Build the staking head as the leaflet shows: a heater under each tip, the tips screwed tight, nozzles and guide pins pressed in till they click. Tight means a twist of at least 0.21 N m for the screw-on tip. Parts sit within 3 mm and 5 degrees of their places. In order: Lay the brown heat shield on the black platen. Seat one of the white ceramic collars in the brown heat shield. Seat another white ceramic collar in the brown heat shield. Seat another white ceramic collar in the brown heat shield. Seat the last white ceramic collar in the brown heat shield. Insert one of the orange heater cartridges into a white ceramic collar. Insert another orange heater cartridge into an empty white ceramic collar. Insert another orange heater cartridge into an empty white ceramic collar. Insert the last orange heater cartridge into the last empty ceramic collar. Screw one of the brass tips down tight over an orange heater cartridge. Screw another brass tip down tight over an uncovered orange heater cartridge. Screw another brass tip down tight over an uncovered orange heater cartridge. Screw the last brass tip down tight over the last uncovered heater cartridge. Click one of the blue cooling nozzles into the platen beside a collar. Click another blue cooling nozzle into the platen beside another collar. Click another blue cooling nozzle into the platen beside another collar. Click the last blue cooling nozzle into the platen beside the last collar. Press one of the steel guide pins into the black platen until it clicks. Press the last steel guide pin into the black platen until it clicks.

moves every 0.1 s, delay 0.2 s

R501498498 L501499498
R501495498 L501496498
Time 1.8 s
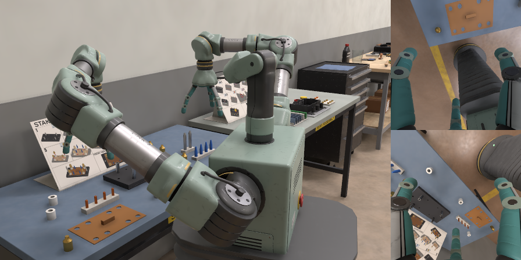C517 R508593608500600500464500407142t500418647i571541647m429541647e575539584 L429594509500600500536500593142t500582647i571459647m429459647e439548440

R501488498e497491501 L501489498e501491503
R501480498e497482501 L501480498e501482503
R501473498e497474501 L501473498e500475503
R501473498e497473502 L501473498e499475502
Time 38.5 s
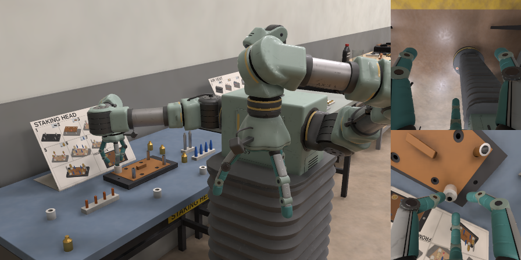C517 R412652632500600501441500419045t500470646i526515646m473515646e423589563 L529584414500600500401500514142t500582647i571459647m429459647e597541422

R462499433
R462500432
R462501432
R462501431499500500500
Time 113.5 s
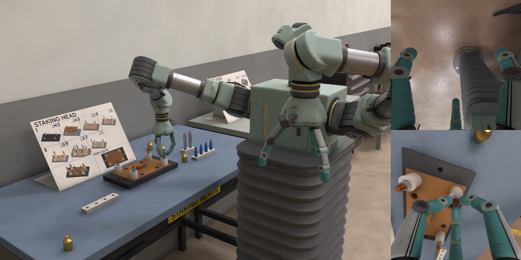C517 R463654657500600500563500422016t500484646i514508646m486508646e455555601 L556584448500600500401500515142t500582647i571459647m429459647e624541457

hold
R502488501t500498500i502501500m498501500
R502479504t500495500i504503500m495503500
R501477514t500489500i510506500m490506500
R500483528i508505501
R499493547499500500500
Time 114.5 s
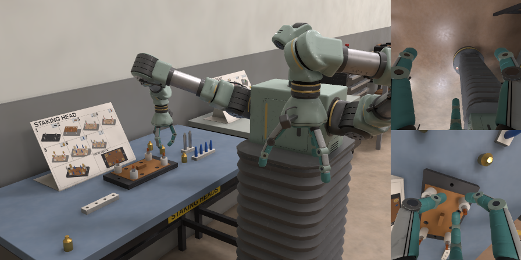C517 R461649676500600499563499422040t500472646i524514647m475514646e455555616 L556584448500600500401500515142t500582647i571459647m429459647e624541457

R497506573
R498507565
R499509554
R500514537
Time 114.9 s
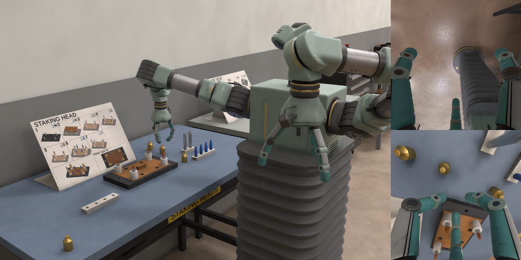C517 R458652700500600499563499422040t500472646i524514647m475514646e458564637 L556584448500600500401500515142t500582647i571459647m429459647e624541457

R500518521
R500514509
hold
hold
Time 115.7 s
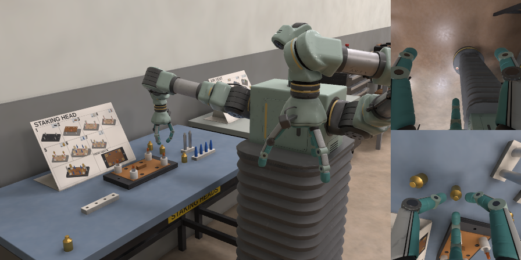C517 R457658710500600499563500422040t500472646i524514647m475514646e460571646 L556584448500600500401500515142t500582647i571459647m429459647e624541457

R502518500
R502524500501500500500
R501524500
R501521500
R501517500
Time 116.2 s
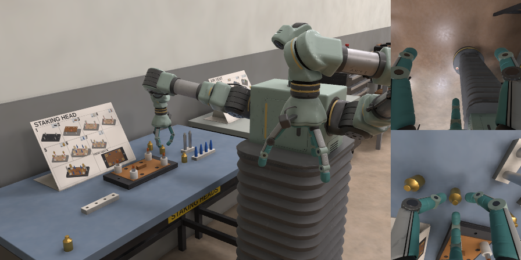C517 R458663710500600500563500422040t500472646i524514647m475514646e461573648 L556584448500600500401500515142t500582647i571459647m429459647e624541457

R501511500
hold
hold
Rt500503500i496498500m503498500
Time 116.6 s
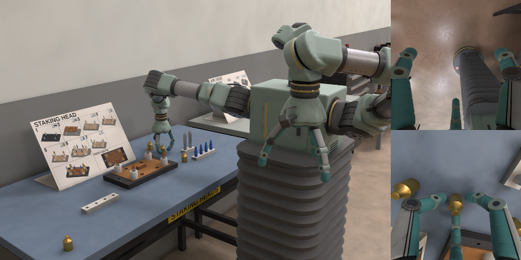C517 R457669710500600500563500422040t500472646i524514647m475514646e461575649 L556584448500600500401500515142t500582647i571459647m429459647e624541457

Rt500510500i495497500m509495500
hold
Rt500504500i495497500m504498500
Rt500501500i497498499m502499499
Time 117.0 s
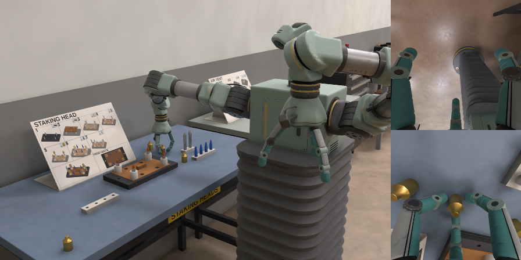C517 R457670710500600500563500422030t500478646i521512647m480512647e461575649 L556584448500600500401500515142t500582647i571459647m429459647e624541457

Rt500507497i490494495m509494495
Rt500509496i489494494m511493494
Rt500510496i488493494m512493494
Rt500511495i487492493m514492493
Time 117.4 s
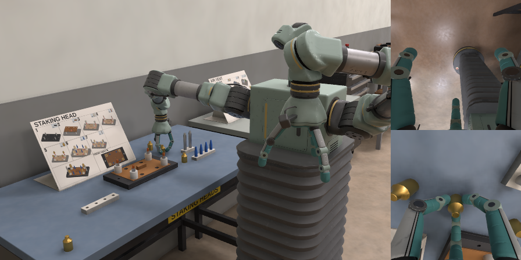C517 R457670710500600500563500422023t500481646i517510646m483510646e461575649 L556584448500600500401500515142t500582647i571459647m429459647e624541457

Rt500513494i485491492m515490492
hold
Rm515490491
Rt500513493
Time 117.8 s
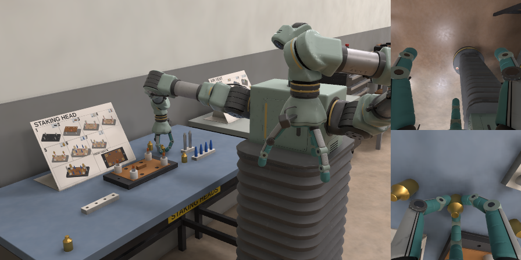C517 R457670710500600500563500422021t500481646i516509645m484510645e461575649 L556584448500600500401500515142t500582647i571459647m429459647e624541457

R501490498500498500500
R499477495500494500500t500514493i484490491m516489491
R495465485500481500500t500515493i483489490m517488490
R488458471500461500500t500516492i482488489m519487489
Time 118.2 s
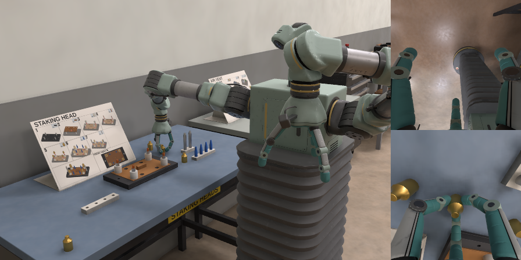C517 R458669709500600500563500423021t500482645i516509645m484510645e461574648 L556584448500600500401500515142t500582647i571459647m429459647e624541457

R484459458499444500500t500518491i479487487m521486487
R480462450499434499500t500519490i479487486m521486486
R480466447499430499500
R479468446499429500500t500518490i480487487
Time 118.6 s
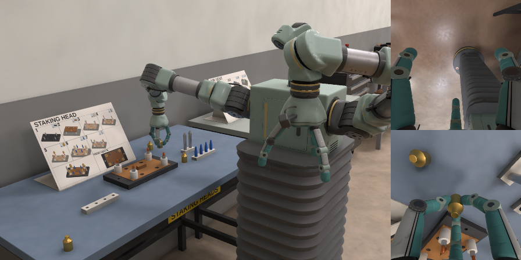C517 R454658702500600500586500449021t500481646i516509645m485509645e459565640 L556584448500600500401500515142t500582647i571459647m429459647e624541457

R480470448499433500500
R481474453500439500500
R485485463500453500500
R491500475500471500500
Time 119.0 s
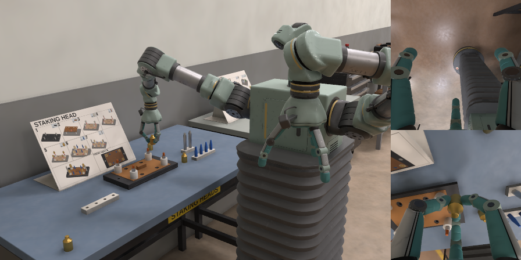C517 R448648684500600500597500525020t500482645i516509645m485509645e461548628 L556584448500600500401500515142t500582647i571459647m429459647e624541457

R496509487
hold
R501504499t500519490i479487487m521485486
hold
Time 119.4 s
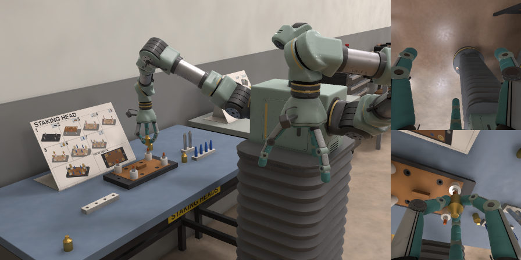C517 R444646673500600500578499563020t500482645i516509645m485509645e463542624 L556584448500600500401500515142t500582647i571459647m429459647e624541457

hold
hold
R501498500
R501500500
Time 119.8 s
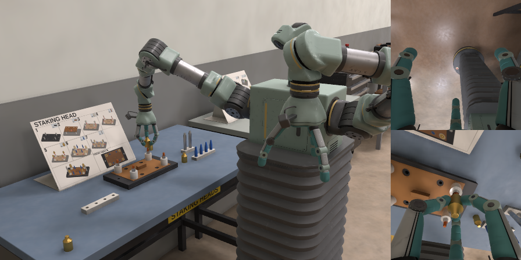C517 R444647673501600500578499563020t500482645i516509645m485509645e463542624 L556584448500600500401500515142t500582647i571459647m429459647e624541457

R501503501
R501504501
R502505501
R502505500i480487487m520484486
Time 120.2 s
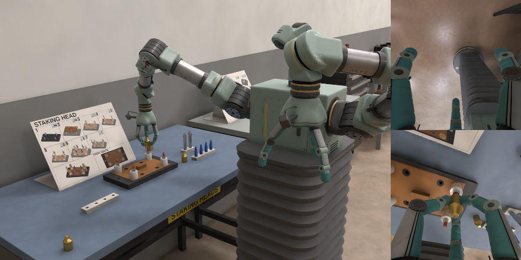C517 R444648673501600500578499563020t500482645i516509645m485509645e462543624 L556584448500600500401500515142t500582647i571459647m429459647e624541457

R502505500
R501504500
R501504500
R501504500
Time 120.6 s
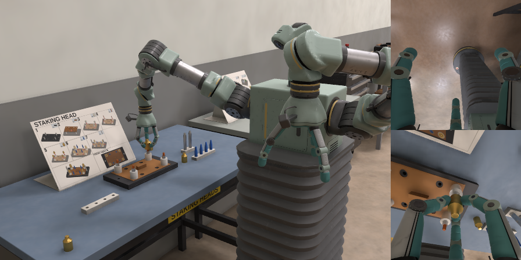C517 R444650673501600500578500563020t500482645i516509645m484509645e462544625 L556584448500600500401500515142t500582647i571459647m429459647e624541457

R502505500
R502505500
R502505500
R502505500i481486488
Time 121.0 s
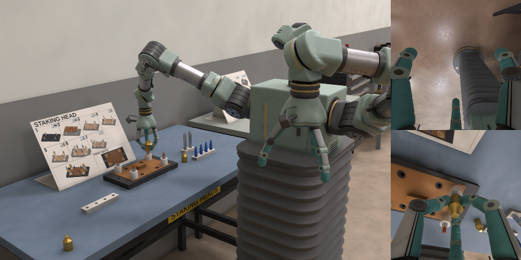C517 R444652673500600500578499563020t500482645i516509645m484509645e462545626 L556584448500600500401500515142t500582647i571459647m429459647e624541457

R501504500
R501503500
R502498500
hold
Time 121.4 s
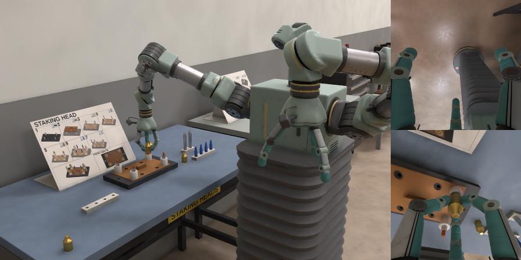C517 R444654674500600500578499563020t500482645i516509645m484509645e461546626 L556584448500600500401500515142t500582647i571459647m429459647e624541457

R501498500
hold
hold
hold
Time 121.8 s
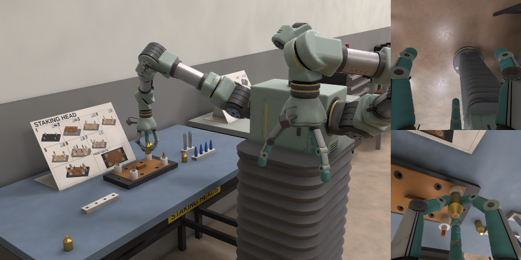C517 R444654674500600500578500563020t500482645i516509645m484509645e461546627 L556584448500600500401500515142t500582647i571459647m429459647e624541457

R501498500500501500500t500520489i479485486m522483484
R501499500500514500500t500522487i477484484m524482482
R501499500500532500500
R501499500500546500500
R501499500501553500500
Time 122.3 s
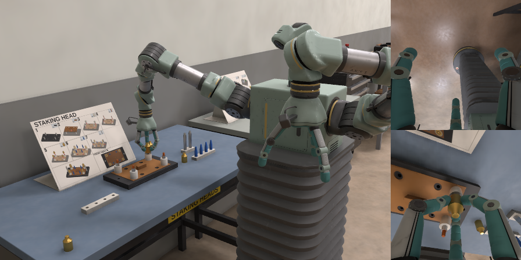C517 R444654673500600500580500560020t500482645i516509645m485509645e461546626 L556584448500600500401500515142t500582647i571459647m429459647e624541457

R502499500501555500500
R502499500501556500500
R502499500500557501500
R501499500500557501500
